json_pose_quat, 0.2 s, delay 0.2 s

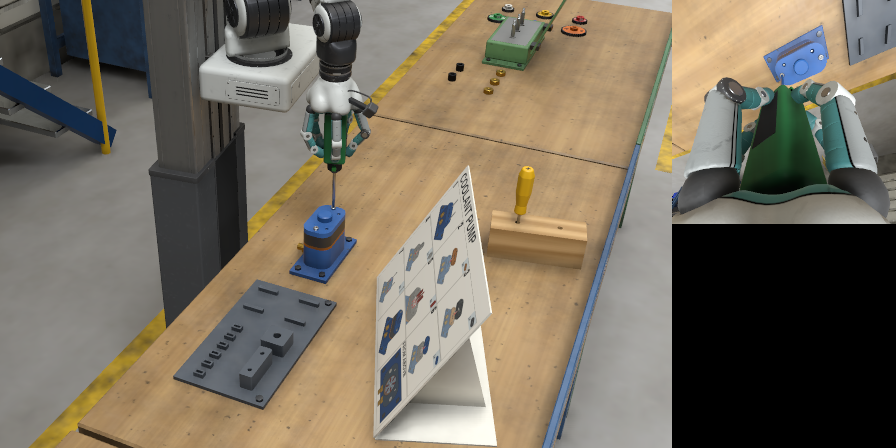R 306 -256 232, -1 0 -100, -100 -7 1, 37, tips 0 -32 145, 28 -11 146, 18 18 145, -9 21 144, -23 -5 145. Base. Camera 714 -1676 1020, -23 81 -55, 96 29 3
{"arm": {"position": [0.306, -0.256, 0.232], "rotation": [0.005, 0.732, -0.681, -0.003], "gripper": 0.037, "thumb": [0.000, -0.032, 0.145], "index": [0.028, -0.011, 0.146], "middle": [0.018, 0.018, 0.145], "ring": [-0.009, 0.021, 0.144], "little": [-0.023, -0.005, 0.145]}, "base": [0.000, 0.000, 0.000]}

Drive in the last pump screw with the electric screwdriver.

{"arm": {"position": [0.307, -0.258, 0.233], "rotation": [0.005, 0.760, -0.650, -0.003], "gripper": 0.022, "thumb": [0.000, -0.007, 0.133], "index": [-0.008, 0.005, 0.121], "middle": [-0.004, -0.006, 0.125], "ring": [-0.004, -0.010, 0.126], "little": [0.012, -0.002, 0.122]}}
